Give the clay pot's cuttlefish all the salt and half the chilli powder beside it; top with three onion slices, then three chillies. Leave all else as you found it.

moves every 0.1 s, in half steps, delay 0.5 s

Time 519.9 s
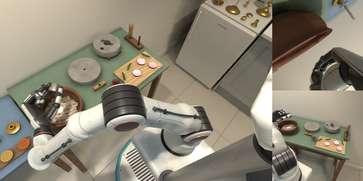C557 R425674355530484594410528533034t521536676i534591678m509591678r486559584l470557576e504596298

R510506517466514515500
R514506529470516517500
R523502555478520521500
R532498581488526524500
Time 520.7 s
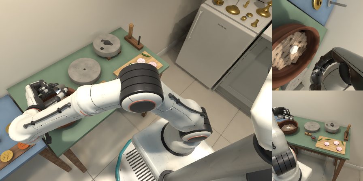C557 R429680360546537581412531536034t521536676i534591678m509591678r486559584l470557576e513585307

R540496595495528524500
R540496595496528525500
R541496594495528526500
R543496595495528526500
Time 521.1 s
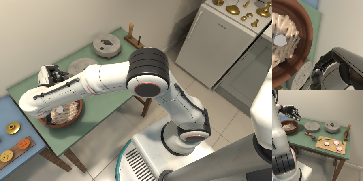C557 R436681378553552567416518552034t521536676i534591678m509591678r486559584l470557576e517581315

R541496594496526525500
R541496594496526525500
R543496595496528525500
R544496597496528525500
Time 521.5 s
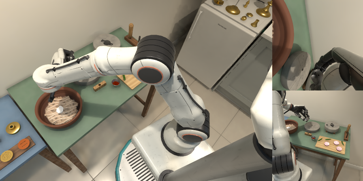C557 R445682398555565552427506568034t521536676i534591678m509591678r486559584l470557576e521580324

R544498594495528524500
R543496592495528524500
R543496595496528525500
R544498594496526525500
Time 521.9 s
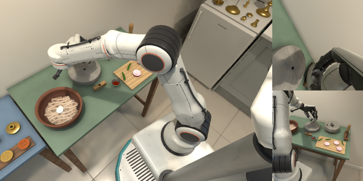C557 R453682418551578537443498582034t521536676i534591678m509591678r486559584l470557576e525579333

R546498593496526525500
R546498593496528525500
R544498594496528525500
R543498592496528525500
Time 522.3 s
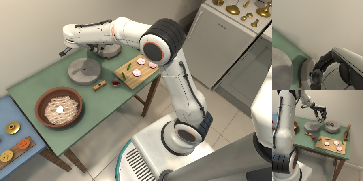C557 R461682436544587524461494592034t521536676i534591678m509591678r486559584l470557576e527581343

R546498593496528525500
R546500593496528525500
R545500591496528525500
R543500590496528525500
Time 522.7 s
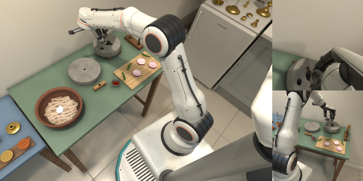C557 R470683459528595510486493599034t521536676i534591678m509591678r486559584l470557576e530584353

R546500590496528525500
R544502587498528524500
R538502572498524521500
R526500553499516516500
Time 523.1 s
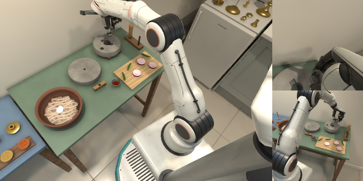C557 R479683479511599501508498600034t521536676i534591678m509591678r486559584l470557576e533591365

R515498527500508507500
hold
hold
hold
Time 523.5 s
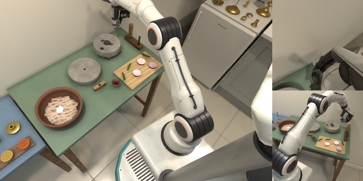C557 R487684498493600496529506596034t521536676i534591678m509591678r486559584l470557576e536603378

hold
hold
R499496498
hold
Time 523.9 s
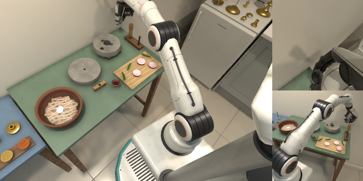C557 R491684506485599496536510593034t521536676i534591678m509591678r486559584l470557576e538610383

R500498497
hold
hold
hold
R502520506
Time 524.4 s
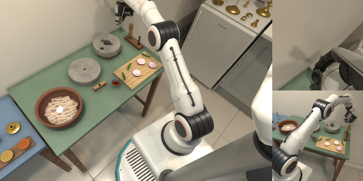C557 R490684506485599496536509593034t521536676i534591678m509591678r486559584l470557576e538609383

R503542515
R505554514
R504546509
R504540505
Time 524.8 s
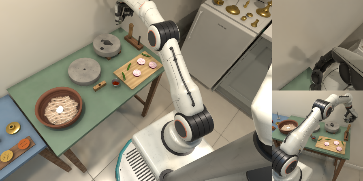C557 R490684506485599496536509593034t521536676i534591678m509591678r486559584l470557576e538609383

R502536503
R501536502
R503534500
R502536499
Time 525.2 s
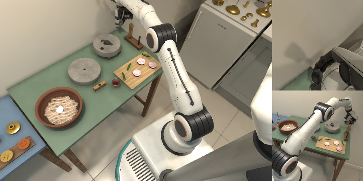C557 R491693508486599496536509593034t521536676i534591678m509591678r486559584l470557576e537615385

R502534499
R500532497
R502526499
R502514499
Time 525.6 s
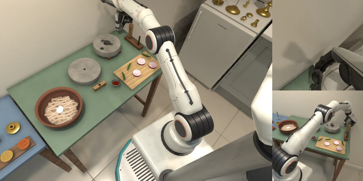C557 R491700509485599496536509593034t521536676i534591678m509591678r486559584l470557576e537618387

R502502499t501505500i500497500m500499500
Rt500502500i500499500
R502496499t500499500i500501500m500501500
Rt500499500m500501500
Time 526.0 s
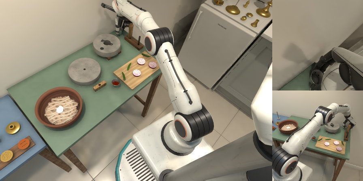C557 R491709509485599496536509593034t521536676i534591678m509591678r486559584l470557576e537621388

Rt500498500i500502500m500502500
Rt500498500i500503500m500503500
Rt500494500i500507500m500508500r500499502l500500501
Rt501490500i500513500m500513500r500499503l501498503
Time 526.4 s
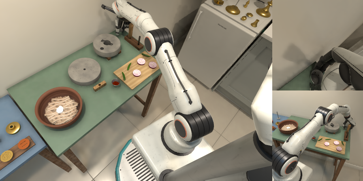C557 R491710510485599496536509593035t521535677i534591679m509592678r486559584l470557576e536622388

Ri500513500m500512500r500501505l500498506
Rt501496500r500501505l501499506
Rm500504500r500501504l500501504
Rl501500503
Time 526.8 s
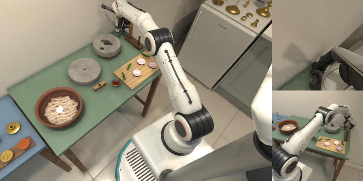C557 R491710510485599496536509593040t520533677i534594678m509595678r486559584l470557576e536622388

R502484499r500499502
R502466499
R500448497
R500444497r500499501
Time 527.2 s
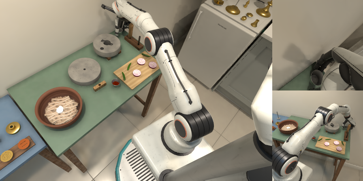C557 R491710510485599496536509593062t521524677i534608678m509607678r486560590l470555583e536622388

R499436496
R501430494t500499500r500499501
R500420480501496502500t500498500i500502500m500501500r500499501
R503416463501490504500
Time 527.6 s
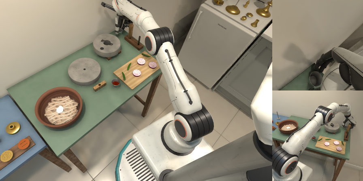C557 R491706510485599496536509593063t521525677i534608678m509609678r486559592l470555585e537621388

R506436444499482506500m500501500
R509468431498480507500
R508490422497478510500
R509496411498476511500
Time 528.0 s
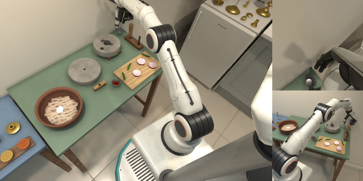C557 R491692509485599497536508593063t521524677i534608678m509609678r486558593l470555585e537616386

R512502397499472513500
R512508392498470514500
R514512391498468514500
R513512396498470514500
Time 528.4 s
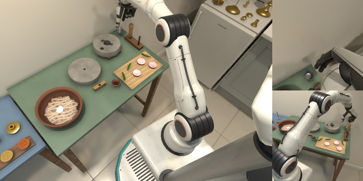C557 R491681496481598495523509597066t521523677i534610678m509610678r486557594l470555585e543597376

R510512401497472512500
R510514406497472512500
R510516409497472512500
R510516409497474512500
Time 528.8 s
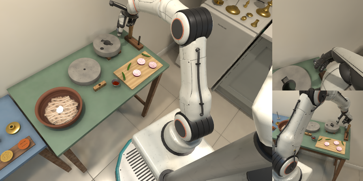C557 R493682474474596491501510600066t521523677i534610678m509610678r486557594l470555585e551580361

R507516408497472512500
R509518404497472512500
R510520399498470514500
R509522394496468515500
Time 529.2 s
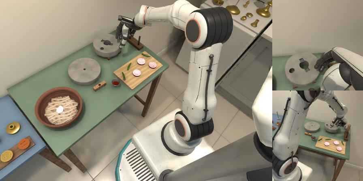C557 R495685453469594485479508597066t521523677i534610678m509610678r486557594l470555585e558572350

R509522394496468515500
R509522397498468514500
R508520412497472512500
R506514436497480510500
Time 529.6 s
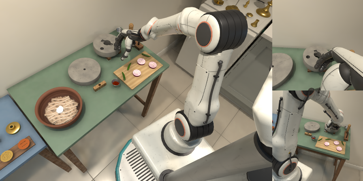C557 R496689432466591479459506591066t521523677i534610678m509610678r486557594l470555585e562568342

R503508463496488505500
hold
hold
hold
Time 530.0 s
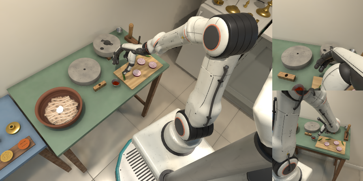C557 R498694409463588471439501579066t521523677i534610678m509610678r486557594l470555585e565566336

hold
hold
R492514489
R485530479
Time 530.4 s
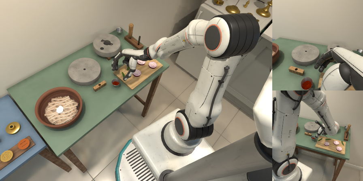C557 R498695403463587467434499575066t521523677i534610678m509610678r486557594l470555585e566566336

R482538476
R486536481
R489538481
R489536485t500503500i500496500m500497500
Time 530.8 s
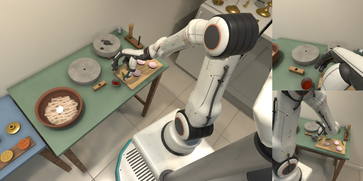C557 R498695403462587467433500575066t521523677i534610678m509610678r486557594l470555585e566566336

R493532490t500506500i500494500m500495500
R494526492i500494500
R498516494t500505500i500494500m500495500
Rt500504500i500494500m500495500
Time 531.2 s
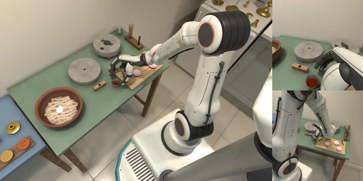C557 R494704398463587466433500574066t521523677i534610678m509610678r486557594l470555585e563567341

Rt500504500i500494500m500495500
Rt500504500i500493500m500495500
Rt500505500i500493500m500495500
Rt500505500i500493500m500495500
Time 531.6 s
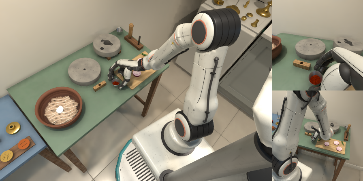C557 R493711396463587466433500574055t522528677i534604678m509605678r486557594l470555585e560570346

Rt500505500i500493500m500495500
Rt500500499i500498499m500495500
Rm500495500
Rm500495500
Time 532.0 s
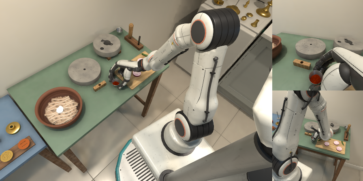C557 R493711396463587467433500575045t522532677i534598678m509600678r486557594l470555585e560570346

Rt500505500i499496500m500500499l500500499
Rt500508499i499495499m500500499r500500496l500500497
Rt500507499l501500496
R502496499i500496499r500500496
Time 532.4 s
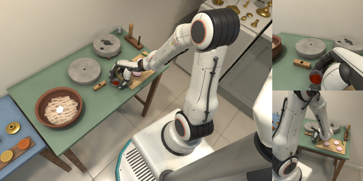C557 R493711396463587467433500575038t521534677i534592679m509593678r486557594l470555585e560570346

R500480500r500501496l501501497
R499464498
R498452497
R495444494i499496499r499501498l500501498
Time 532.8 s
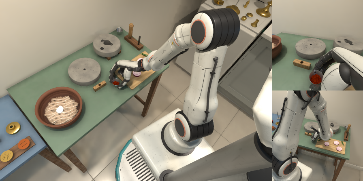C557 R493711396463587467433500575036t521534677i534591678m509593678r486557592l470555583e560570346

R491438494t501506499
R488442491r499501498l500501498
R492464493r500501498
R498488497
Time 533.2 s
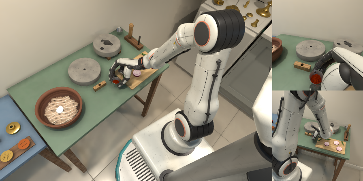C557 R492706396462587467433500575036t521534676i534591678m509593678r486558587l470556579e561568343

Rl500500499
hold
hold
hold
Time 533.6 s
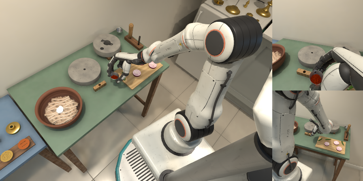C557 R490694394462587467434500575036t521535676i534591678m509593678r486558585l470558577e565565331

R496472498505496496500
R491442494514490492500
R479416485521486487500
R466408478524484485500
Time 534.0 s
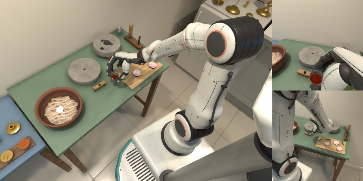C557 R490693394463587467433500575036t521535676i534591678m509593678r486559584l469558576e565564330

R448412469525484484500
R432426461525482484500
R421448454525482484500
R417466451524482485500
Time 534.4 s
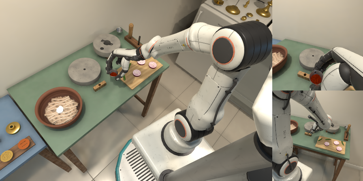C557 R489686394468590471430498571036t521535676i534591678m509593678r486559584l469558576e567563324

R420482452522484489500
R425496456520486490500
R431504456518488491500
R432512458518488491500
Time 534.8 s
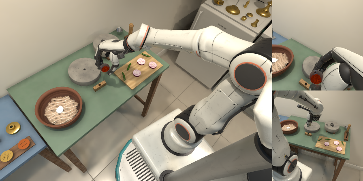C557 R477669387482597486421494562036t521535676i534591678m509593678r486559584l469558576e574562309

R435518458518488491500
R435524458518488491500
R435532458520486490500
R435540458520486490500
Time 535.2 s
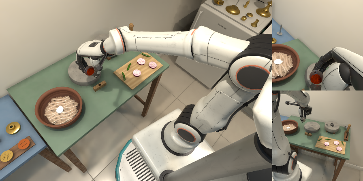C557 R460666378493600501414493551036t521535676i534591678m509593678r486559584l469558576e574562311

R435552458522486489500
R436564460525484487500
R448576466527482485500
R463578473528484487500
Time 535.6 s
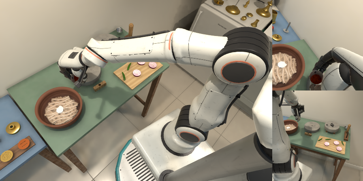C557 R446670370501599515410494542036t521535676i534591678m509593678r486559584l469558576e565563315

R481556481532490489500
R493526488533494491500
R501506492528498494500
R504498495520500497500
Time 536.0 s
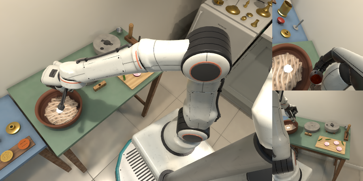C557 R431683361509594533405498531036t521535676i534591678m509593678r486559584l469558576e547566318

R503498498512500499500
hold
hold
hold
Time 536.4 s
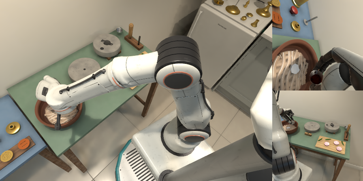C557 R427692358514583554403501524036t521535676i534591678m509593678r486559584l469558576e532572315

hold
hold
R505498504
hold
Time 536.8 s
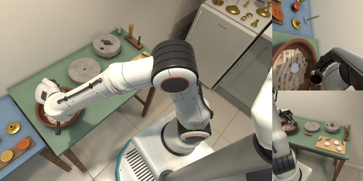C557 R427692358515579560403499525036t521535676i534591678m509593678r486559584l469558576e530573313

hold
hold
R501498494508500497500
R501498492516500495500
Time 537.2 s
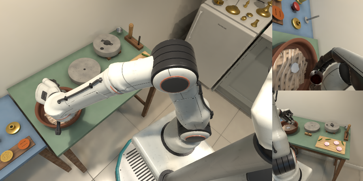C557 R427692358515579559403500525036t521535676i534591678m509593678r486559584l469558576e530573313

R500500490524500495500
R498498491525500494500
R498498491525500494500
R500500490525500494500
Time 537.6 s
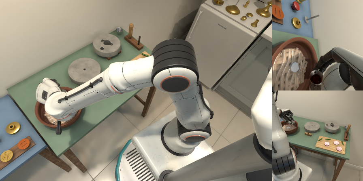C557 R427692359515579560403500525036t521535676i534591678m509593678r486559584l469558576e530573314

R500502490525500494500
R500500493525498494500
R500500493522498493500
R503502498518500494500
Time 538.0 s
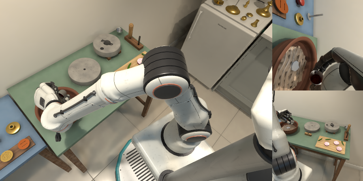C557 R427691357518567572403500525036t521535676i534591678m509593678r486559584l469558576e525575310

R506502515510500497500
R510498530
R506498508
R497498480
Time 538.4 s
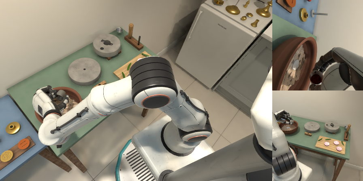C557 R427691356521552583403500524036t521535676i534591678m509593678r486559584l469558576e519580306

R500498490
R506498518
R504498509
R496498478
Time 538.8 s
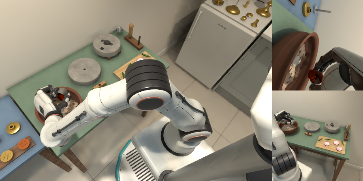C557 R428691360522546586403500524036t521535676i534591678m509593678r486559584l469558576e517582306

R495498474
hold
hold
R503498500
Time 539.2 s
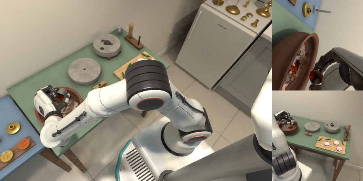C557 R427691359522546586403500524036t521535676i534591678m509593678r486559584l469558576e517582306

hold
R502498499
R502498499
hold
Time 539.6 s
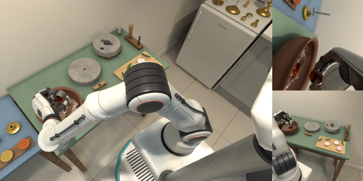C557 R426691355522546586403500524036t521535676i534591678m509593678r486559584l469558576e516583304

hold
R500498497507500500500
R499500496515500497500
R501502494516500495500
R503500498515500497500
R507498517509500498500
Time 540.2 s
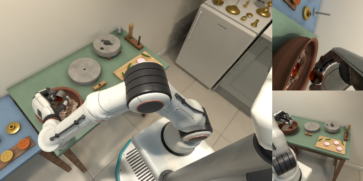C557 R426691355522546586403500524036t521535676i534591678m509593678r486559584l469558576e516583304

R508498531
R504500509
R497500480
R500498490
